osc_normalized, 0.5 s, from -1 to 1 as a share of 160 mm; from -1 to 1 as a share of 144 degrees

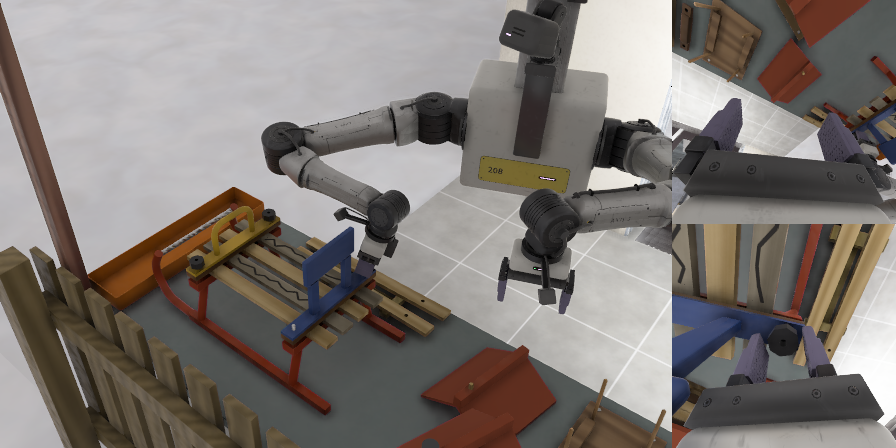R 355 -311 210, 1 -28 -96, -100 -1 0, 44. L 599 63 436, 0 0 -100, 0 -100 0, 94. Base. Camera 1547 32 1298, -74 -26 -62, -32 95 -2

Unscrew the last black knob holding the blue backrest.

[-0.002, -0.012, -0.032, 0.000, 0.000, 0.000, 0.50, 0.000, 0.000, 0.000, 0.000, 0.000, 0.000, -1.00, 0.000, 0.000, 0.000]
